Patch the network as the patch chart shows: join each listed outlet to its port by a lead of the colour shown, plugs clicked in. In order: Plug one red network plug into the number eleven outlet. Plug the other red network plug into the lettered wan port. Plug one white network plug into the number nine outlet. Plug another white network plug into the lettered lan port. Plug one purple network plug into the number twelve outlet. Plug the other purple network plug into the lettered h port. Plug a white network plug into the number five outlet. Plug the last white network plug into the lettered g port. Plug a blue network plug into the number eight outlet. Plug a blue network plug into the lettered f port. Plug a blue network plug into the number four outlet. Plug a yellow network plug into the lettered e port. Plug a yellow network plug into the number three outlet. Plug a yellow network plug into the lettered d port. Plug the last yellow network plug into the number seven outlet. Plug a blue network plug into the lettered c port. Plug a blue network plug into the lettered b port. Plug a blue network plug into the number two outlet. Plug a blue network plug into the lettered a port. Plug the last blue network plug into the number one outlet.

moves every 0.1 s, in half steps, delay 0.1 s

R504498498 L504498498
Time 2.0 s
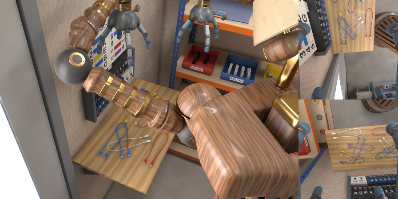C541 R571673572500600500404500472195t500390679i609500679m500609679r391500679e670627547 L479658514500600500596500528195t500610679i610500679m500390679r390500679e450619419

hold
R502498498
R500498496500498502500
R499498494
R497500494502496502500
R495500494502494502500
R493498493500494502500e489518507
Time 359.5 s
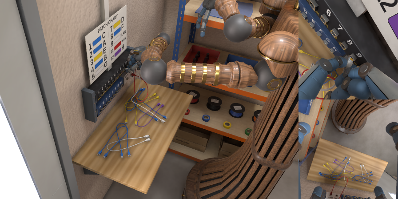C541 R595664586513597479429495430195t500390679i609500679m500609679r391500679e594621500 L481732581436576513426435515000t500479647i513496681m500524605r485500682e513656471

L492498495500524500500
L492498495500522500500
L494500497500514500500
hold
hold
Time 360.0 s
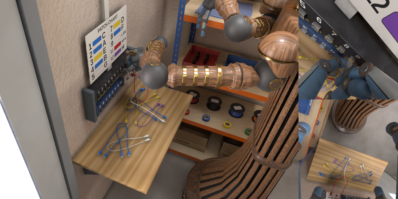C541 R595664586513597480429495430195t500390679i609500679m500609679r391500679e594621500 L479731580440576525430435529000t500479648i512495681m500524604r485497682e513654462

hold
L498500502
hold
hold
hold
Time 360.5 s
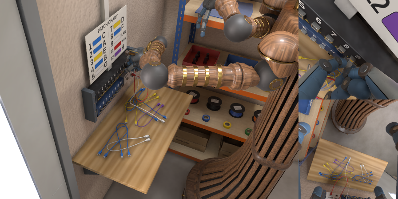C541 R595664586513597479429495430195t500390679i609500679m500609679r391500679e594621500 L479731580440576525430435530000t500479647i512495681m500524605r485497682e513654461

hold
L496500502
L494500505
L490498505
L490498505e498494504
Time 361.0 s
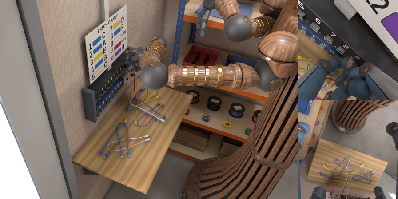C541 R595664586513597480429495430195t500390679i609500679m500609679r391500679e594621500 L479731580440576525430435530000t500479648i512494681m500525604r485496682e513654461

hold
L496500502
L498502500
L502504498
L502502500
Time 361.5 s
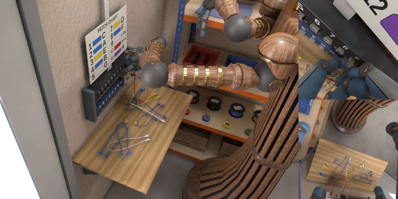C541 R595664586513597480429495430195t500390679i609500679m500609679r391500679e594621500 L478731580440576525430435530000t500479647i512494681m500524605r485496682e513653462

hold
hold
L500500500t500495494i507500501r492504501
Lt500495495i508500501r492507501
Lr492509501
Li506501500r492504500
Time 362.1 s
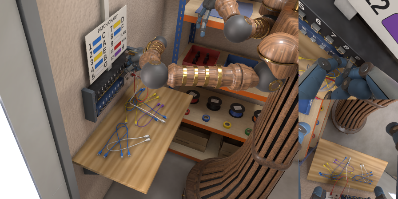C541 R595664586513597480429495430195t500390679i609500679m500609679r391500679e594621500 L479731580440576525430435530000t500479648i514495680m500524604r482499682e513653461

Lt500495492i501502499r492499500
Li499502499r492496500
L504498504t500495492i498501500r494494500
Lr500494498
Lr507499497
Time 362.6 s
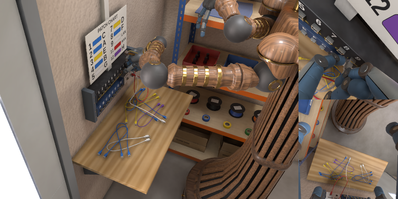C541 R595664586513597480429495430195t500390679i609500679m500609679r391500679e595621500 L478731580440576525430435529000t500479646i519497680m500524605r472499682e513653461

Lt500495494i500502499r508502498
Lt500495495i501502499r506503499
Li501502499r503502500
Lt500495495
L506500501500500498500t500495496
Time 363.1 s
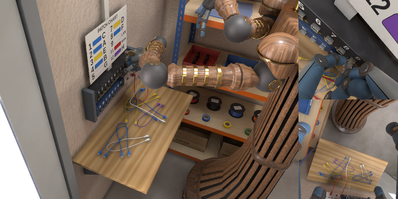C541 R595664586513597480429495430195t500390679i609500679m500609679r391500679e595621500 L478732580440576525430435529000t500479648i519499680m500524604r479499679e513653462

L510500501497500494500t500495495
L514502499497500492500t500495491i501501499
L518504500497500490500t500495492
L516504501495500490500t500495492
L512500501495500492500
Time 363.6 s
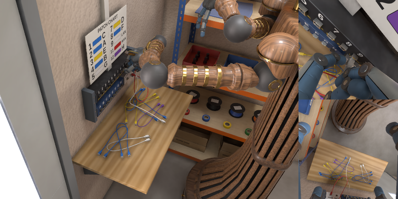C541 R595664586513597479429495430195t500390679i609500679m500609679r391500679e595621500 L480732579443579524427439530000t500479647i519500679m500524605r480500679e513653462

hold
L504500500t500495494
Lt500495495
hold
Lt500495496i492500500r508500500
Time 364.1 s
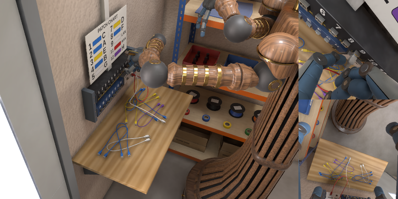C541 R595664586513597479429495430195t500390679i609500679m500609679r391500679e595621500 L482733579447582522424443532000t500479647i520500678m500525604r480500679e513653462

Li492500499r509500498
Lt500495492i491500498r510501497
Lt500495492i489500495r512501494
Lt500495492i489500495r513501494
Lr513501493
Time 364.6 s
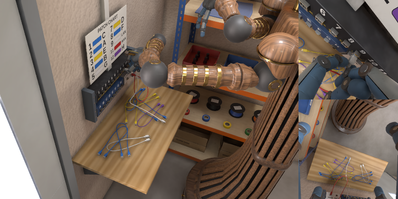C541 R595664586513597480429495430195t500390679i609500679m500609679r391500679e595621500 L482733579447582522424443531000t500479646i512500678m500524605r488500678e513653462

Lr514501492
Lt500495494r516501490
Lt500495495
Lt500495496
hold
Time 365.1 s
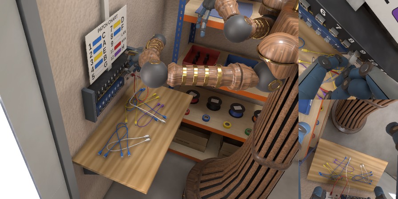C541 R595664586513597480429495430195t500390679i609500679m500609679r391500679e595621500 L482733579447582522424443531000t500479647i513500679m500525604r490500678e513653462

hold
hold
L500496504
L498496504
L494496505
L493496507
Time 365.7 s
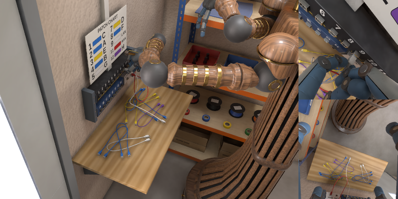C541 R595664586513597480429495430195t500390679i609500679m500609679r391500679e595621500 L482733579447582522424443532000t500479648i513498679m500524605r490499677e513653463

L489496507
L487498507
L485498509t500495494r511507494
L485498509t500495495r514511492
L485498507t500495494r514512491
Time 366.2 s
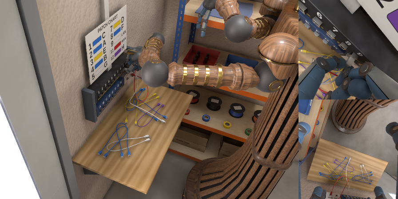C541 R595664586513597480429495430195t500390679i609500679m500609679r391500679e594621500 L480732580448582522424443532000t500479649i513493679m500524604r491495677e513653463

L485498507t500495492r516512490
hold
Lt500495492r516512490
hold
hold
L490498503
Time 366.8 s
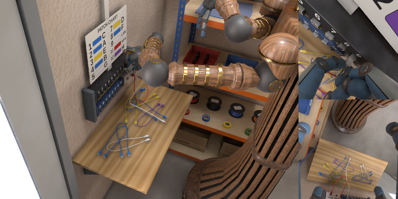C541 R595664586513597480429495430195t500390679i609500679m500609679r391500679e594621500 L480732580448583522424444532000t500479646i514492679m500524604r492494676e513653464

L494498501
L502500498
L507500493
L507498493
L508496495t500495493r507502496
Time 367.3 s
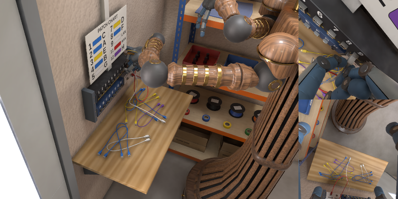C541 R594665586513597479429495430195t500390679i609500679m500609679r391500679e594621500 L481733580448582522424443532000t500479646i514498679m500524605r491499677e513653463

L506496495t500495492r512501492
Lt500495493r516500490
Lr516500490
hold
Lt500495495i507500501r493500501
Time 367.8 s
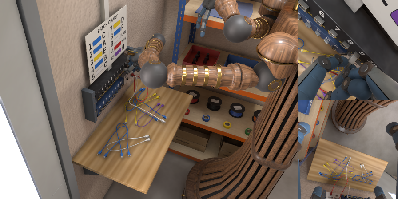C541 R594664586513597479429495430195t500390679i609500679m500609679r391500679e595621500 L481733579447582522424443532000t500479645i513500679m500524604r490500678e513653462

Lt500495495i508500501r492500501
Lt500495496
Lt500495496i505500500r492500501
Lt500495495i501500499r494500500
Lt500495492i499500499r497500500
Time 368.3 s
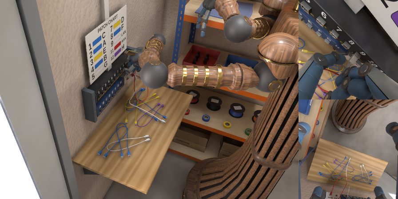C541 R595664586513597480429495430195t500390679i609500679m500609679r391500679e595621500 L482733578447582522424443531000t500479648i521500679m500524605r481500679e513653461

hold
Lt500495492r501500501
hold
Lt500495494r501500500
hold
Lt500495495
Lt500495495
L504498502t500495496
L506494499t500495496
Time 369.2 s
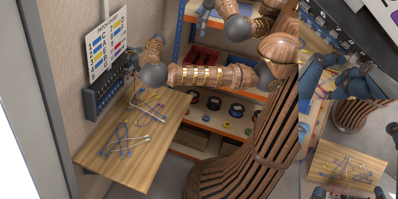C541 R595664586513597480429495430195t500390679i609500679m500609679r391500679e595621500 L482733579447582522424443531000t500479648i520500679m500525604r480500679e513653462

L510488499t500495495
L518482496t500495492
L525478492
L537474487t500495492e501480488
L551468481t500495493
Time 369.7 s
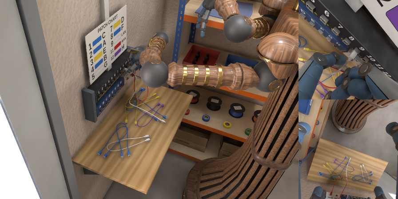C541 R595664586513597479429495430195t500390679i609500679m500609679r391500679e595621500 L485729578447582522425442531000t500479647i520500679m500524605r480500679e514651460

L562464476500500500500
L568466474t500495494
L564468474t500495495
L556474477t500495495
L543480486t500495496
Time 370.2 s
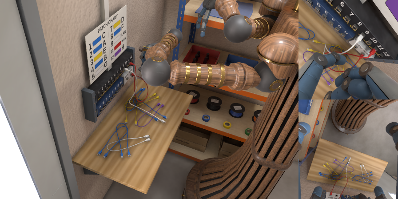C541 R595664586513597479429495430195t500390679i609500679m500609679r391500679e595621500 L502720570447581523425442531000t500479648i520500679m500525604r480500679e514645455

L529488491t500495495
L516494497t500495492
Lt500495492
L504498502t500495492
hold
hold
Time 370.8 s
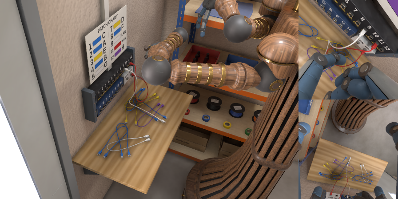C541 R594664586513597479429495430195t500390679i609500679m500609679r391500679e594621500 L507718568447582523424442531000t500479646i520500679m500524605r480500679e515643454

Lt500495494
L504500502500502500500t500495495
L504504500500508500500t500495495
L508508497500514500500t500495496e502500478
L510512497500520498500t500495495
L512516495498526498500t500495492
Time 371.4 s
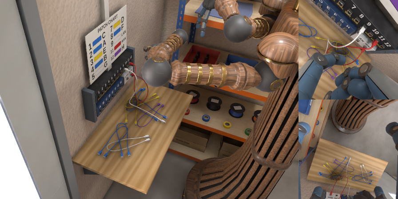C541 R594664586513597479429495430195t500390679i609500679m500609679r391500679e594621500 L508719568449582527427443537000t500479648i520500679m500524605r480500679e515643452

L516520495498532498500t500495492
L516522495498536496500t500495492
L513524493498538496500
L513524493500538496500
L514522495500536496500t500495494
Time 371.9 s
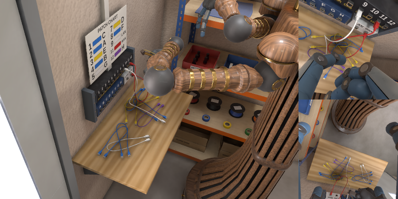C541 R595664586513597479429495430195t500390679i609500679m500609679r391500679e594621500 L511726566462584539442446560000t500479646i520500679m500524604r480500679e517644441

L514522495498536498500t500495495e509494471
L514522495498536498500t500495495
L514522495498536498500t500495496
L514522495498536498500t500495495
L514524495498536496500t500495492
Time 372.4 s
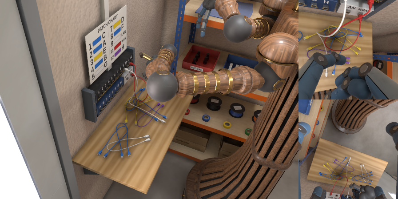C541 R595664586513597479429495430195t500390679i609500679m500609679r391500679e594621500 L515732565479585548465448578000t500479648i519500679m500524605r480500679e519644433

L514524495496536498500t500495492
L514522497496536498500t500495492
L516522499498538498500
L514522497498538498500t500495494
L514524497496536500500
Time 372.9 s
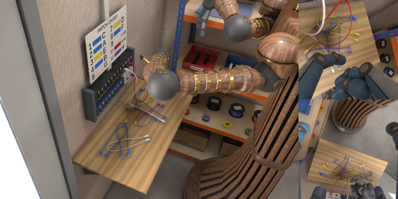C541 R595664586513597480429495430195t500390679i609500679m500609679r391500679e594621500 L519739564498587549494451587000t500479646i519500679m500524604r480500679e520641432

L514522497496536500500t500495495
L514524497496536500500t500495495
L516524497496536500500t500495496
L516524499496536500500t500495495
L514522499496536500500t500495492
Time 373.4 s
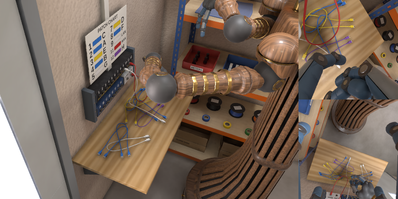C541 R595664586513597480429495430195t500390679i609500679m500609679r391500679e594621500 L522746562514589544524454585000t500479648i519500679m500524605r480500679e519646434

L514522499496538500500t500495492
L512524499496538502500t500495492
L510526501498536502500
L510526503498536502500
L508526501496536502500t500495494
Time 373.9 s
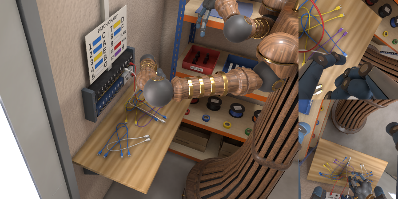C541 R595664586513597480429495430195t500390679i609500679m500609679r391500679e594621500 L525753561526590536551456574000t500479646i519500679m500524604r480500679e517655439

L506526501496536502500t500495495
L506526503496536504500t500495495
L508526503496536504500t500495496
L508528503498536502500t500495495
L508528503498536502500t500495492
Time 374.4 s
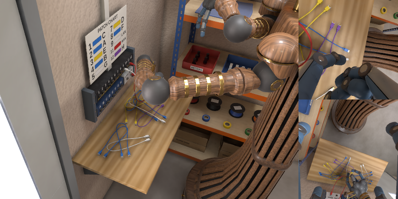C541 R595664586513597480429495430195t500390679i609500679m500609679r391500679e594621500 L527762561535591521576459550000t500479648i519500679m500524605r480500679e515662448

L508526501496534504500t500495492
L508526503498536504500t500495492
L508526503498536504500
L508526503498536504500t500495494
L508526503498536504500
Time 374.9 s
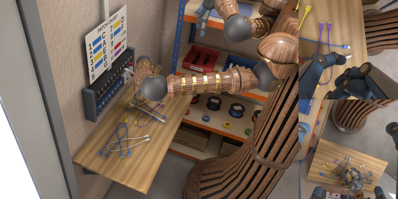C541 R595664586513597480429495430195t500390679i609500679m500609679r391500679e595621500 L528769561537592509589462524000t500479646i519500679m500524604r480500679e514667459

L508528501498536504500t500495495
L508528501498536504500t500495495
L510526503500536504500t500495496
L508526503501534506500t500495495
L510526503501534506500t500495492
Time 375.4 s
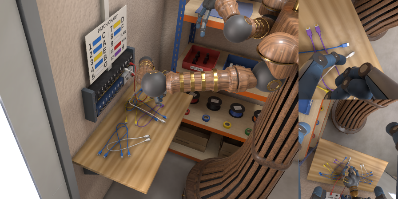C541 R595664586513597480429495430195t500390679i609500679m500609679r391500679e595621500 L530778561534594494593465489000t500479648i519500679m500524605r480500679e515670469

L512528501500534504500t500495492
L516534499500532504500t500495492
L520544494500526504500
L525548492500520502500
L527550490500512502500t500495494
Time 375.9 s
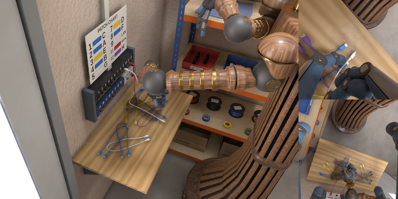C541 R595664586513597480429495430195t500390679i609500679m500609679r391500679e595621500 L534788560528595485587468462000t500479646i519500679m500524604r480500679e516674477

L525544490500506502500t500495495
L521534492t500495495
L514520497t500495496
L508508497t500495495
Lt500495492
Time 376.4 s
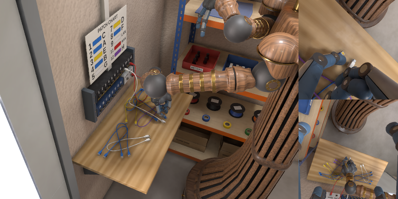C541 R595664586513597480429495430195t500390679i609500679m500609679r391500679e595621500 L538798558527595484585469458000t500479648i519500679m500524605r480500679e517680478

Lt500495492
Lt500495492
L500500500500500498500
L495506494498498496500t500495494
L493514489497496494500
L491520485497494492500t500495495
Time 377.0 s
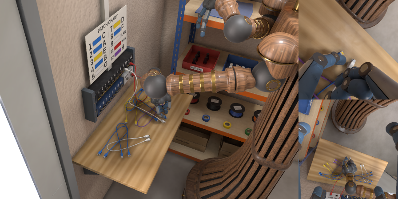C541 R595664586513597479429495430195t500390679i609500679m500609679r391500679e595621500 L538798557528595484585468458000t500479646i519500679m500524604r480500679e517681478

L488524483495494492500t500495495
L491528485495496492500t500495496
L493524491497498494500t500495495
L498516496t500495492
L502508500t500495492
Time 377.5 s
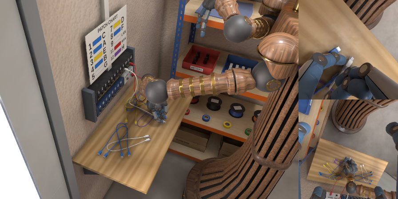C541 R594664586513597480429495430195t500390679i609500679m500609679r391500679e595621500 L535805553536592482584460463000t500479648i519500679m500524605r480500679e519687477

Lt500495492
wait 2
Lt500495494
L502500502t500495495
L502502502502500502500t500495495
L502502502504502502500t500495496
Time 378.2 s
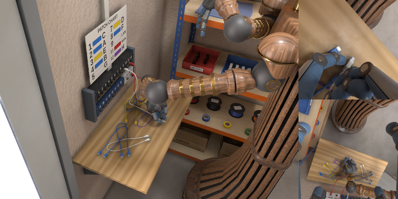C541 R595664586513597480429495430195t500390679i609500679m500609679r391500679e595621500 L535807553536592482584460463000t500479647i519500679m500525604r480500679e519688477

L502502500t500495495
Lt500495492
Lt500495492
L502500502t500495492
hold
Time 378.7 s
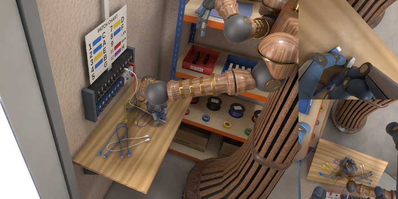C541 R595664586513597480429495430195t500390679i609500679m500609679r391500679e595621500 L535808553535592484584461462000t500479646i519500679m500524605r480500679e519688476

Lt500495494
Li492500499r508500499
Lt500495495
Lt500495495i492500499r508500499
Lt500495496i492500499r508500499
Lt500495495i492501499
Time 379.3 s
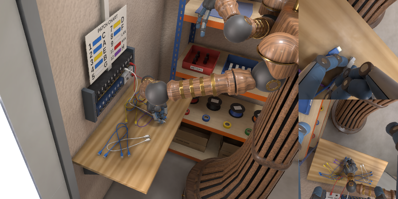C541 R595664586513597480429495430195t500390679i609500679m500609679r391500679e595621500 L535808553535592484584461462000t500479648i514500679m500524604r486500679e519688476

Lt500495492
L504500500t500495492i490501496r510499497
Lt500495492i486501493r513499495
Li484501490r516498491
L504502500502500500500i483500491r516498491
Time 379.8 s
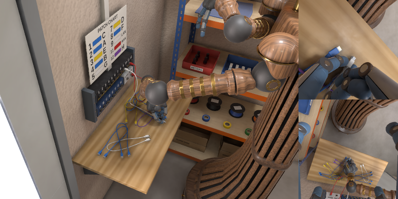C541 R595664586513597479429495430195t500390679i609500679m500609679r391500679e595621500 L535807553535592484584461462000t500479646i513500681m500524605r486500681e519688476

hold
hold
L504502502
hold
L504498502t500495495i495500496r507500495
L504492502t500495493r508500495
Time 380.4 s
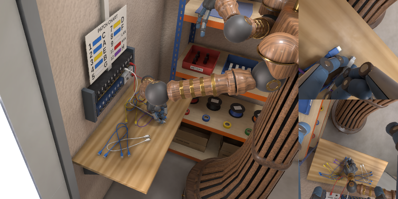C541 R595664586513597480429495430195t500390679i609500679m500609679r391500679e595621500 L535807553535592484584461462000t500479646i512500681m500524605r487500681e519688475

L504482500r510500494
L504472500i490500494r514500492
L504466500i484500491r516500490
L504466500r516500490
L504472502
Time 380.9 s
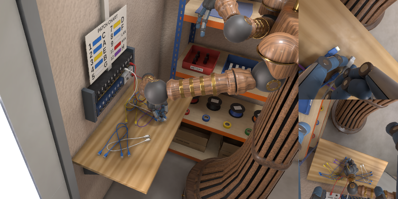C541 R595664586513597479429495430195t500390679i609500679m500609679r391500679e595621500 L535802552535592485584462462000t500479645i514500680m500524604r488500680e518684474

L502480502t500495495i491500496r506500497
L502490500t500495496i486500493r510500495
Lt500495496i485501492r514500493
Li484501491r515500492
Lt500495492i484501490r516500490
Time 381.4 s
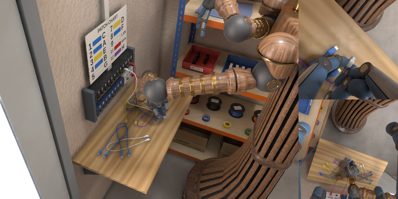C541 R595664586513597479429495430195t500390679i609500679m500609679r391500679e595621500 L535798552535592485584461462000t500479648i513500680m500524605r487500680e517682473

L504496502
L502488502
L502480502500498500500
L500472500500492500500
L496468498502486498500
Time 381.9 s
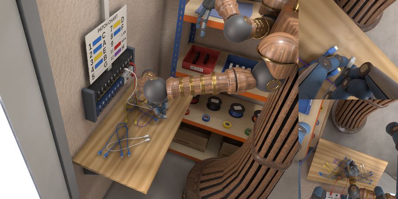C541 R595664586513597479429495430195t500390679i609500679m500609679r391500679e595621500 L535795552536592485584461462000t500479646i513500680m500524604r487500680e517680472

L492466497504480496500
L492468495504474496500
L490474497504468496500
L490478497505466493500
L490480495505464492500
